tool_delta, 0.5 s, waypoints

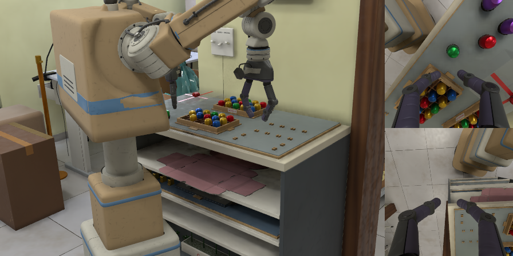R 159 367 1168, 0 100 0, -66 0 75, 30, tips 0 -24 146, 0 23 146. L -88 474 1687, 5 100 0, -2 0 100, 31, tips 0 24 146, 0 -23 147. Base. Camera 550, -1 32 95, 100 4 0

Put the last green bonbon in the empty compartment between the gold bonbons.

R500500500500500500501t500501500i500500500 L534511500501506500499t500500500i500500500 B500500500
